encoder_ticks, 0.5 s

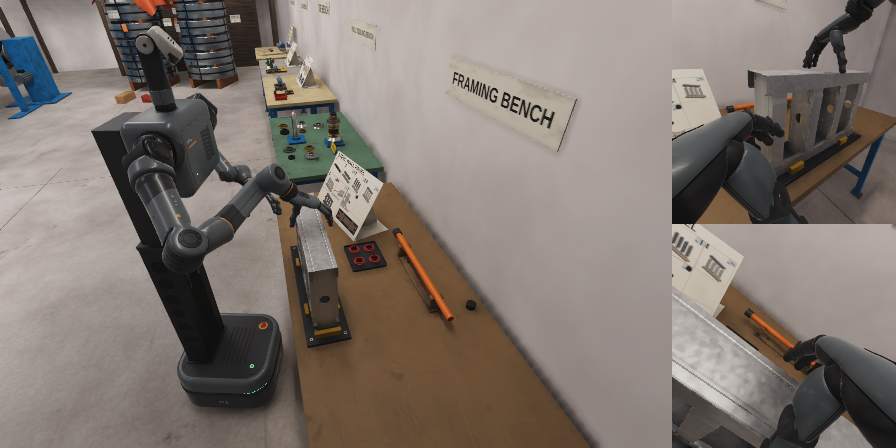R joints 36 56 -61 133 23 -75 66, 482 -72 309, 2 -1 -100, 96 27 1, 96, tips 16 -17 120, 29 110 121, 6 111 123, -18 111 119. L joints -56 57 -26 138 29 0 32, 242 145 200, 8 -69 -72, -98 7 -17, 96, tips 17 18 119, 30 -111 121, 6 -112 122, -18 -112 118. Torso joints 809. Base. Camera 647 -1047 984, -6 82 -57, 100 6 -3
2460,2686,1354,3560,2306,1193,2802,96,16,-17,120,29,110,121,6,111,123,-18,111,119,1415,2700,1752,3616,2373,2052,2413,96,17,18,119,30,-111,121,6,-112,122,-18,-112,118,809,0,0,2048

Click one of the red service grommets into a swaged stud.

2510,2707,1399,3605,2392,1139,2801,96,17,-18,119,29,111,121,6,112,122,-18,112,118,1416,2700,1752,3616,2373,2052,2413,96,17,17,119,29,-111,121,6,-112,122,-18,-111,118,809,0,0,2048
